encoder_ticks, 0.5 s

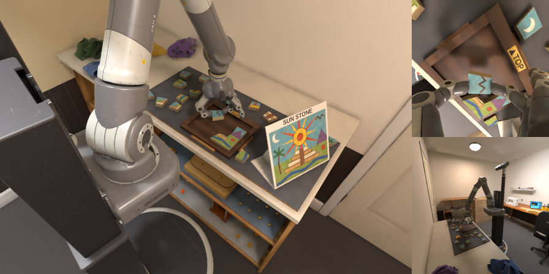R joints -30 26 -17 126 4 32 24, 479 105 882, 4 -2 -100, 88 -47 4, 38, tips 0 -33 158, 30 103 173, 0 29 160, -30 96 176. Torso joints 764. Base. Camera -64 -411 1570, 46 49 -74, 75 -66 3
1706,2341,1857,3485,2095,2412,2321,38,0,-33,158,30,103,173,0,29,160,-30,96,176,764,0,0,2048

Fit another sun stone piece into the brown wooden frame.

1972,2406,1986,3381,2027,2428,1856,23,0,-29,156,30,98,175,0,22,158,-30,94,177,764,0,0,2048
